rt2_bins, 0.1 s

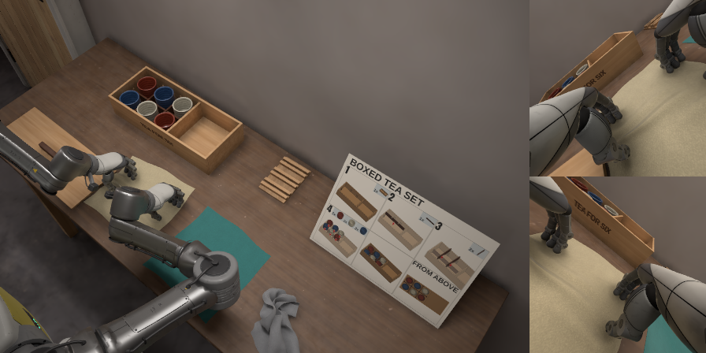R 582 60 16, 1 0 -100, 99 12 1, 49, tips 13 19 134, 25 84 135, 7 84 135, -11 84 131. L 563 236 16, 1 0 -100, -100 4 -1, 50, tips 13 -18 134, 25 -84 136, 7 -84 135, -11 -85 132. Base. Camera 220 -686 1300, 42 38 -83, 65 -76 -2

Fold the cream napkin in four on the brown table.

0 128 128 128 128 128 128 120 128 128 128 128 128 128 128 128 128 128 128 128 128 128 128 128 128 128 111 128 128 128 128 128 128 128 128 128 128 128 128 128 128 128
